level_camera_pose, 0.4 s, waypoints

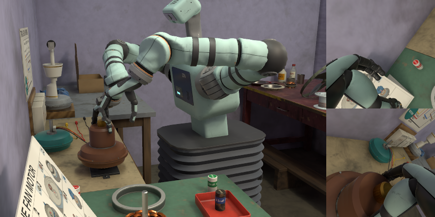R -220 369 1201, 0 100 0, -67 0 74, 81, tips 13 -14 101, 17 92 103, 3 91 105. L -111 244 875, 0 100 0, 100 0 9, 47, tips 13 -9 104, 20 -69 105, 5 -69 105. Base. Camera 527, 0 24 97, 100 0 0
R445592550500600500433500574081t500500500i500500500m500500500 L472561469500600500600500509047t500500500i500500500m500500500 B500500500

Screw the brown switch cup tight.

R445592550500600501401500510081t499495497i501505497m500508496
